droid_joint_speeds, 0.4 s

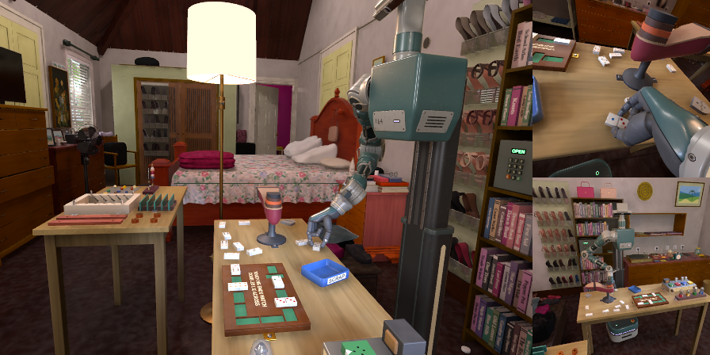R joints -46 37 -27 124 -43 -48 110, 219 -151 817, 22 31 -93, 83 -55 1, 10, tips 15 28 124, 15 64 126, 6 43 73, -10 40 65, -21 39 59. Torso joints 836. Base. Camera 698 767 1217, -29 -94 -17, -96 29 3

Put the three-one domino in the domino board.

[-0.03, 0.03, 0.01, 0.14, 0.06, -0.09, -0.07, 1.00, 0.000, 0.003, -0.001, 0.000, -0.003, -0.001, 0.000, 0.000, -0.006, 0.000, 0.000, -0.005, 0.003, 0.003, -0.007, 0.000, 0.000, 0.000, 0.000]
